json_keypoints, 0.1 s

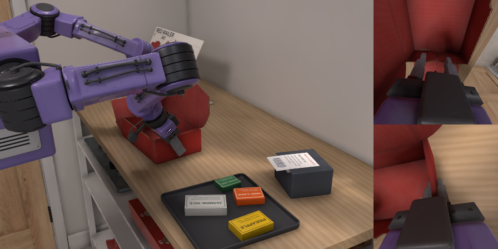R 518 -30 29, 50 -2 -87, -4 -100 0, 13. L 529 202 80, 2 0 -100, -98 17 -2, 48. Base. Camera -72 -1025 596, 49 78 -39, 84 -54 -3
{"right": {"points": [458.5, -27.5, 133.2, 518.7, -13.3, 29.0, 517.5, -46.4, 29.0]}, "left": {"points": [527.3, 201.2, 200.0, 495.9, 207.7, 79.5, 563.0, 195.8, 80.6]}, "base": [0.0, 0.0, 0.000]}

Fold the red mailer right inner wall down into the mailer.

{"right": {"points": [461.5, -27.7, 122.1, 521.6, -14.9, 17.9, 520.4, -45.5, 18.0]}, "left": {"points": [530.2, 203.1, 189.0, 496.7, 209.2, 68.9, 564.9, 197.1, 69.2]}, "base": [-0.1, 0.0, 0.000]}
